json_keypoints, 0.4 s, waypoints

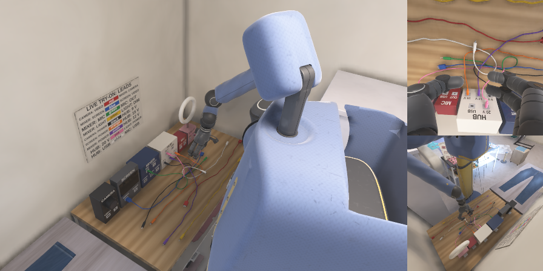R 426 -683 150, 20 -6 -98, 26 97 -1, 44, tips 0 -34 159, 15 33 160, -15 32 160. Base. Camera 96 514 1234, 19 -76 -61, -96 -28 4
{"arm": {"points": [402.0, -675.3, 267.0, 418.1, -713.6, 150.0, 434.6, -652.0, 149.5], "thumb": [0.0, -33.9, 159.0], "index": [15.2, 32.8, 160.2], "middle": [-15.2, 32.1, 160.2]}, "base": [0.0, 0.0, 0.000]}

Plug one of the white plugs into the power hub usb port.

{"arm": {"points": [397.9, -681.7, 254.4, 420.7, -711.0, 136.8, 422.4, -655.0, 136.6], "thumb": [0.0, -29.6, 158.5], "index": [15.2, 28.7, 159.7], "middle": [-15.2, 28.1, 160.2]}, "base": [0.3, -0.1, 0.001]}
